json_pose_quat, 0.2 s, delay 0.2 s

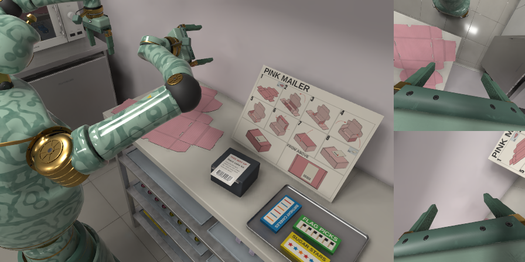R 682 -161 335, 96 -21 -18, -27 -65 -71, 110. L 507 207 279, 0 0 -100, 0 100 0, 110. Base. Camera -86 -789 775, 58 50 -65, 65 -76 0
{"right": {"position": [0.682, -0.161, 0.335], "rotation": [0.188, -0.671, 0.373, -0.612], "gripper": 0.110}, "left": {"position": [0.507, 0.207, 0.279], "rotation": [0.001, -0.001, 1.000, 0.001], "gripper": 0.110}, "base": [0.000, 0.000, 0.000]}

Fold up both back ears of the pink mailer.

{"right": {"position": [0.674, -0.197, 0.278], "rotation": [0.231, -0.538, 0.692, -0.423]}}
